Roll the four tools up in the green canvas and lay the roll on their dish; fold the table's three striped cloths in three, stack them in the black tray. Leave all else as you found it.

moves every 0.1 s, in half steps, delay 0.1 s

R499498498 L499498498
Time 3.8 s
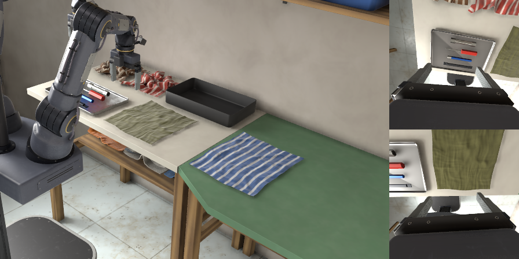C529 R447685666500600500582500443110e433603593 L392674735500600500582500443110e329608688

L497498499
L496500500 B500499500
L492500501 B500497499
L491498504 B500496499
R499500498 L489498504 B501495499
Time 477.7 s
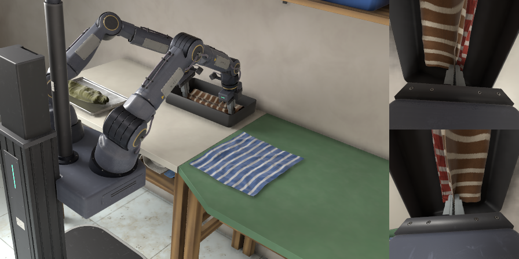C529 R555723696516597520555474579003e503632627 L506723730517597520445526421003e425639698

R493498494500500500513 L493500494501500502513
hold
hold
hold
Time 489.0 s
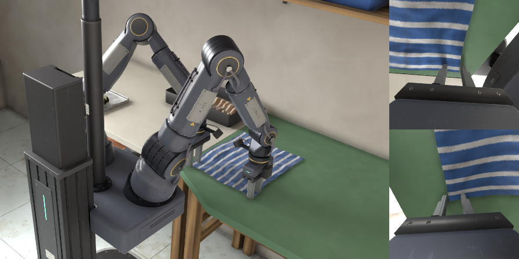C529 R565728560501600501564498577033e526604538 L515728601500600500437501422033e465619633

R497506499 L497506499
R497506499500500500496 L497508499500500500496
hold
R497504499 L497506499
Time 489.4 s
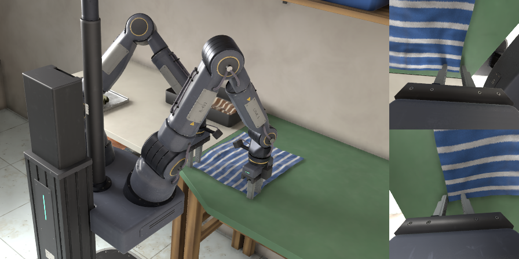C529 R565729560501600502564498577033e526604538 L516729601501600501437501422033e465619633

hold
L497504499498500501495
hold
hold
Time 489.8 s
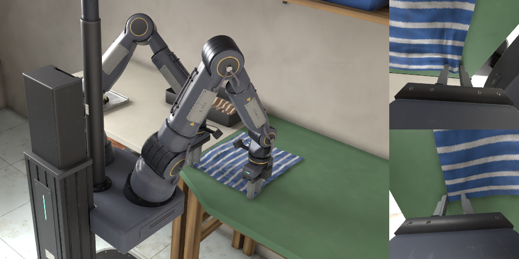C529 R565729560501600502564497577033e526605538 L516729601501600501437502422025e465619633

L496506500
R497504497498500501495
hold
hold
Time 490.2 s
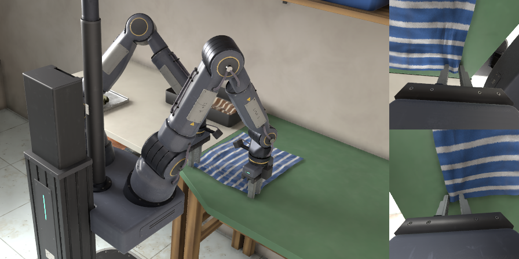C529 R565729561502600502564497577024e526605538 L516729601501600501437502422025e465619633

hold
R497504497498500501496 L496506500501500502496
hold
hold
L496504500498500501500
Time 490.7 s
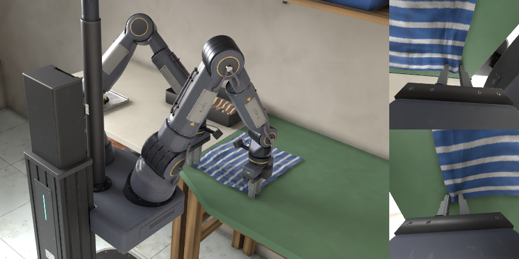C529 R565729561502600502564497577021e526605538 L516729601501600502437502422025e465619633

L495506498
hold
R497506497498500501496 L495506498498500501496
hold
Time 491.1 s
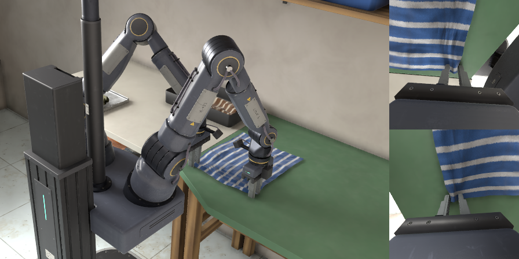C529 R565729561502600502564497577021e526605538 L516729601501600501437502422021e465619633

hold
R495504498
R494504496
hold
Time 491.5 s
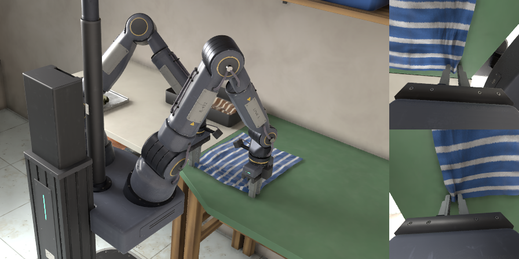C529 R565729561502600502564497577017e526605538 L516729601501600501437502422017e465619633

R494504496499500503496 L495504498501500502496
R497506497
R497506497498500501497 L497506499
R497504497498500501493 L497506499498500501500
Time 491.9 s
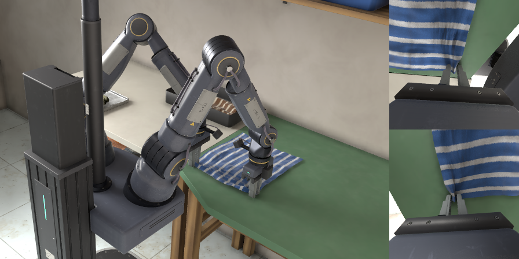C529 R565729561501600502564497577013e526605538 L516729601501600502437502422013e465619633

hold
R497506497498500501509
hold
R497504497
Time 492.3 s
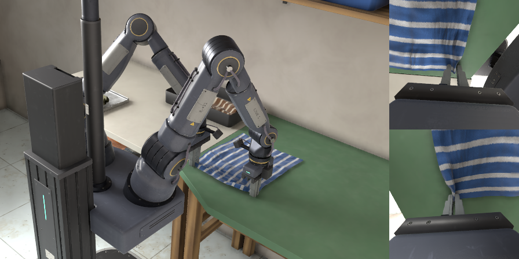C529 R565728561501600502563498577004e527605538 L516729601501600501437501422013e465619633

hold
R497504499
R497504499500500500494 L497506499500500500493
R497504499500500500494 L497506499500500500493
R497506499500500500494 L497506499498500501493
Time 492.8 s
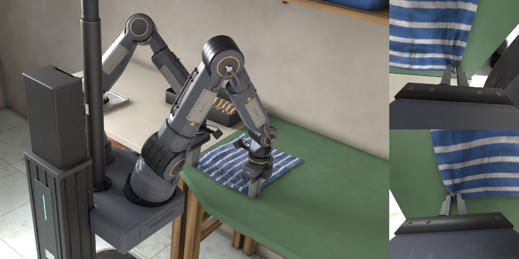C529 R565729560501600502563498577013e526605538 L516729601501600501437502422013e465619633

L496506500498500501494
R497504497
R497504497498500501495 L496506500
hold
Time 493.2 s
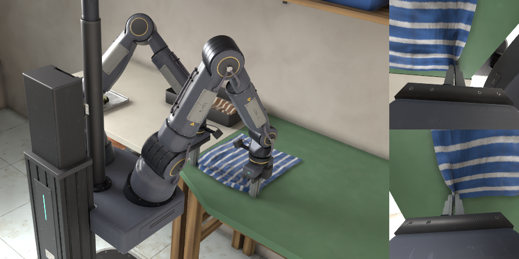C529 R565728561501600502563497577005e526605538 L516729601501600501437501422003e465619633

hold
hold
R497506497
hold
R497504497
hold
hold
hold
R497506497
hold
hold
R497504497
hold
hold
hold
R497506497
hold
R497504497
hold
hold
R497506497
hold
R497504497
hold
hold
R497506497
hold
hold
R497504497
hold
hold
hold
R497506497
hold
hold
R497504497
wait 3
R497506497
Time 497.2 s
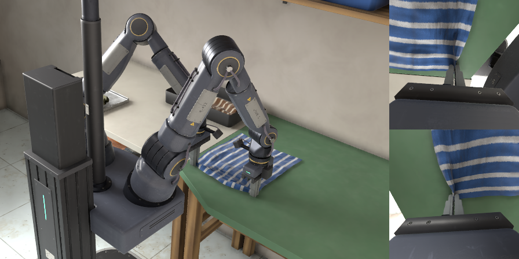C529 R565728561501600502563498577002e526605538 L516729601501600501437501422003e465619633

hold
hold
R497504497 L496508500
hold
L496506500
hold
R497506497
hold
hold
hold
R497504497 L496504500
hold
hold
hold
R497502497
L496502500
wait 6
R497500497 L497500499
R497496497 L497496499
R497494499 L497494499
R497490499 L496490500
R497486499 L496486501
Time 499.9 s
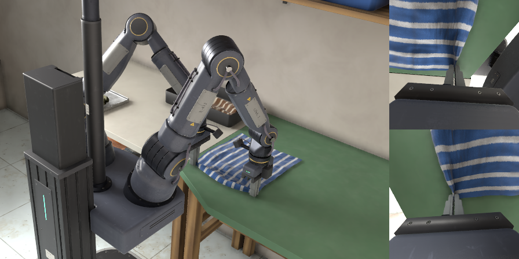C529 R565728560501600502563498577002e526604538 L516728601501600501437501422003e464619633

R498482501 L498484501
R498482501 L497484499
R498486501 L497486499
R497490499 L497490499
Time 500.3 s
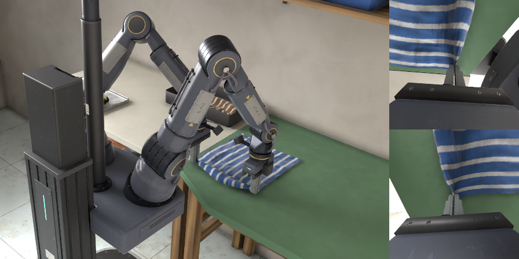C529 R565725560501600502563498577002e524604535 L515725601501600501437501422003e463618633

hold
L498498501
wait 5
L496500501
hold
